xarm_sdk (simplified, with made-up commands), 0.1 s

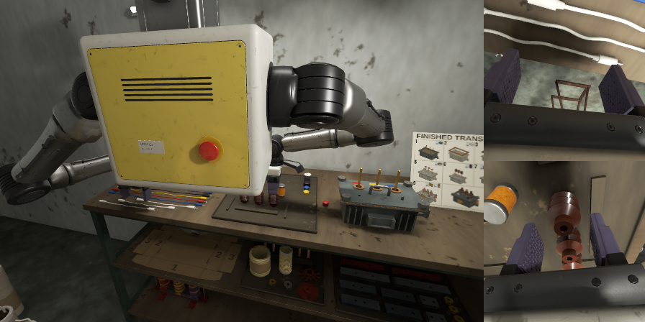R 411 -125 98, 0 0 -100, -100 1 0, 56. L 311 441 61, 0 0 -100, 0 -100 0, 94. Base. Camera -451 -207 573, 90 22 -38, 22 -97 -4
right.set_servo_cartesian([411.2, -125.1, 98.3, 179.8, 0.1, -90.8])
right.set_gripper_position(506)
left.set_servo_cartesian([311.1, 440.5, 60.5, 180.0, 0.0, 0.0])
left.set_gripper_position(850)
base.move(0.0, 0.0, 0.0)

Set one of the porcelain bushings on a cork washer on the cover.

right.set_servo_cartesian([411.7, -124.3, 94.3, 180.2, -0.2, -91.8])
left.set_servo_cartesian([310.9, 440.5, 60.6, 180.0, 0.0, 0.0])
